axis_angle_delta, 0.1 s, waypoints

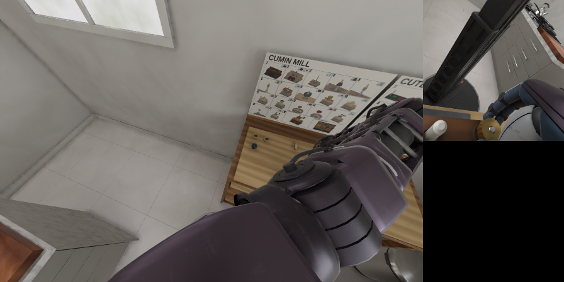R 96 -482 122, 0 0 -100, -10 99 0, 21, tips 13 22 104, 20 55 106, 5 56 105, -9 36 47, -18 35 43. Base. Head -30 57. Camera 109 -39 765, 47 -27 -84, -50 -87 0

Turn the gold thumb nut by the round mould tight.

position: 0.0 0.0 0.0; rotation: 0.01 0.00 -1.00 42.6; gripper: 0.6; thumb: 0.1 1.4 -0.4; index: -0.1 -0.8 -0.2; middle: 0.0 -0.6 -0.2; ring: 0.0 -0.1 0.0; little: 0.0 0.0 0.0
base: 0.0 0.0 0.0
head: -0.3 -0.2
